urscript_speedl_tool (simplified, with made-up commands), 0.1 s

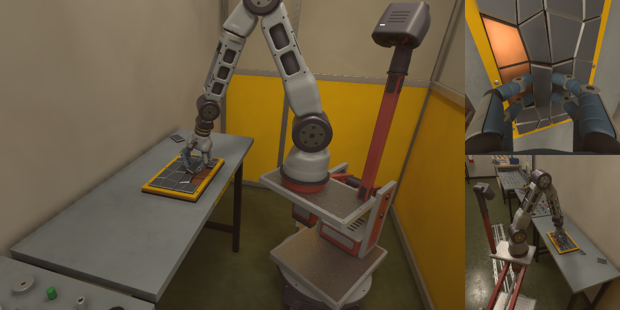R -139 502 947, -24 97 10, -91 -26 32, 27, tips 18 -22 146, 18 21 146, -18 21 146, -18 -21 146. Base. Camera 546, 1 43 90, 100 -2 0

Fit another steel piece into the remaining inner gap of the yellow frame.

speedl(in_tool([0.000, -0.001, 0.008, -0.04, -0.01, -0.01]), a=5)
rq_move(230)
set_thumb([0.000, 0.000, 0.000])
set_index([0.000, 0.000, 0.000])
set_middle([0.000, 0.000, 0.000])
set_ring([0.000, 0.000, 0.000])
set_base([0.000, 0.000, 0.00])
